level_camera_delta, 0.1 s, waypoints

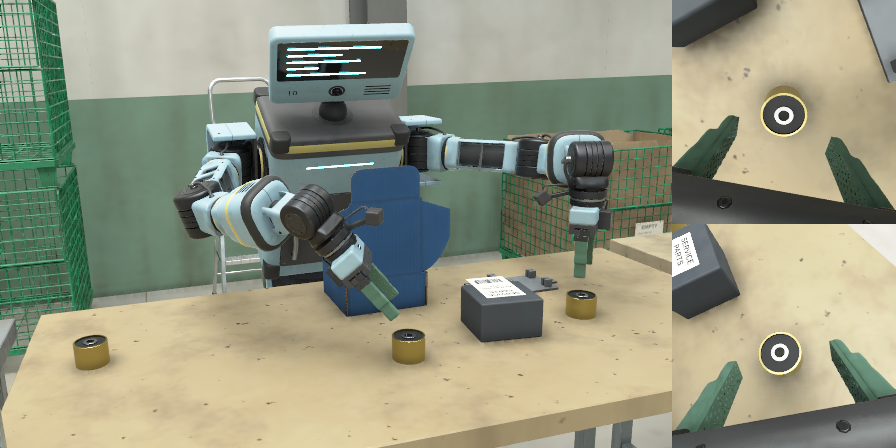R 80 393 1051, 65 76 -4, -7 0 -100, 85. L 474 397 1234, 0 100 0, 47 0 88, 84. Base. Camera 501, -1 24 97, 100 3 0

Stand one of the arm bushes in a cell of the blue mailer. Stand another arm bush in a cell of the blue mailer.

R502506502499500500500 L500504500 B500500500
